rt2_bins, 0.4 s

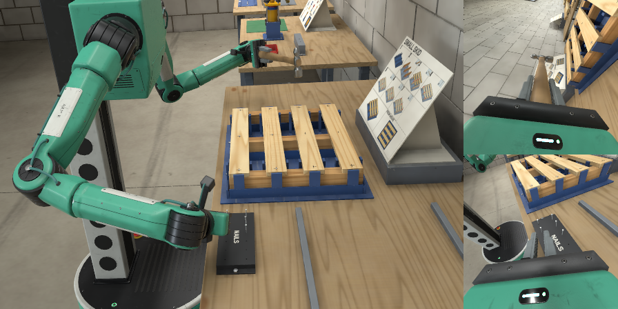R 344 -528 82, 23 86 -46, 97 -26 0, 14. L 504 380 223, 42 -90 14, 6 -13 -99, 32. Base. Camera 449 -1526 749, -5 89 -45, 100 3 -6

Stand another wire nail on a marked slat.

0 129 128 128 128 128 128 223 129 128 127 128 128 128 255 128 128 128
